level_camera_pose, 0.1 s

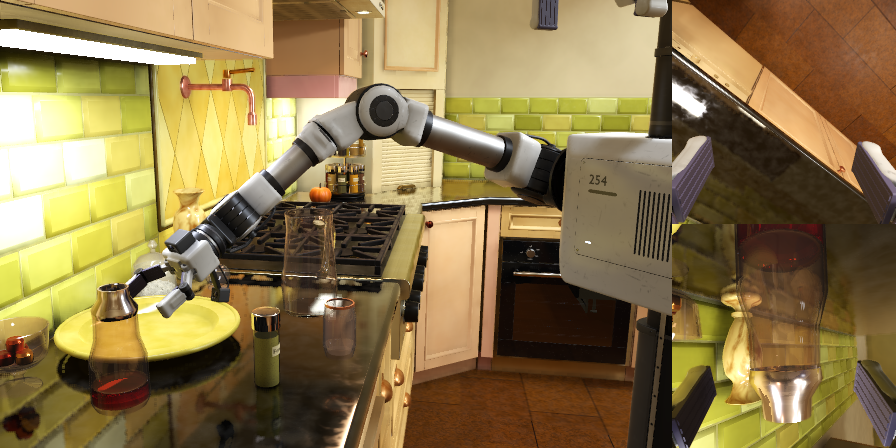R -297 306 889, -57 50 -65, 75 0 -66, 96. L 222 -64 556, 0 100 0, 48 0 -88, 96. Camera 451, 0 20 98, 100 0 0
R426577472443550435575500434096 L556484389500600500548500412096

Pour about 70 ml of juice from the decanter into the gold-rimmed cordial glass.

R421581467443550435575500434096 L555484389
